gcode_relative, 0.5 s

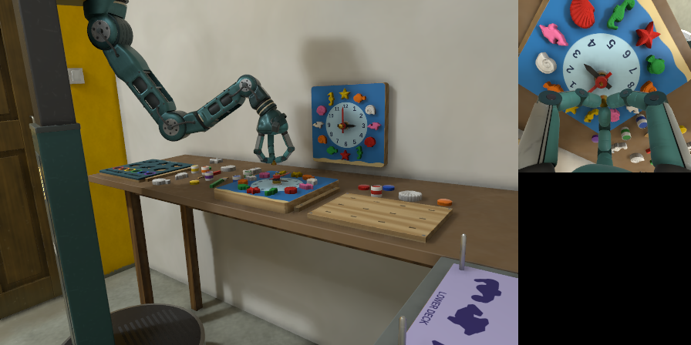R 422 -348 94, 0 1 -100, -51 86 1, 11, tips 0 -15 136, 11 6 137, -12 7 136. Base. Camera -240 -1264 325, 54 81 -22, 82 -56 -6

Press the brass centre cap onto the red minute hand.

G91 G1 X-1.7 Y-14.4 Z-12.9 A-0.2 B0.0 C-0.2 S0.0
M100 (index) 1.9 1.0 1.2
M100 (middle) -2.0 1.0 0.9
